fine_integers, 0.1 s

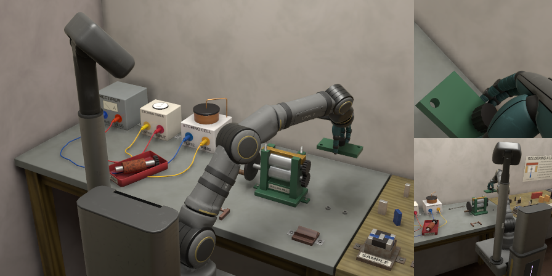R 592 -186 182, 0 0 -100, 100 0 0, 52, tips 13 7 105, 17 71 105, 4 71 105. Base. Camera -874 -621 961, 76 46 -45, 51 -86 -1
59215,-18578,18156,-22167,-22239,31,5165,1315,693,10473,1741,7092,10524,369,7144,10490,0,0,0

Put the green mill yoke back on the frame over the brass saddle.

57063,-13177,21678,-22199,-22087,1,3667,1471,3381,9995,1681,5156,10235,411,6134,10306,9,0,0
